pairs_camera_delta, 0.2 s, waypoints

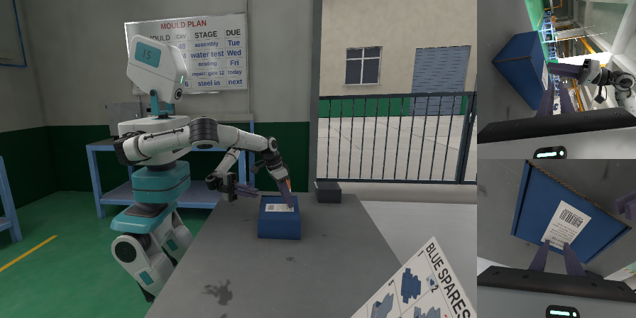R 205 177 1113, 37 89 28, -19 -23 96, 36. L 72 148 1179, 78 13 -62, -3 -97 -23, 13. Base. Camera 544, -4 -97 -23

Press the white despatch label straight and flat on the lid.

R: position x=-19 y=-12 z=+0 rotation rx=+0.1 ry=+0.0 rz=+0.0 | L: position x=+0 y=-22 z=+22 grip=+40 | base forward=+0 left=+0 turn_left=+0.0
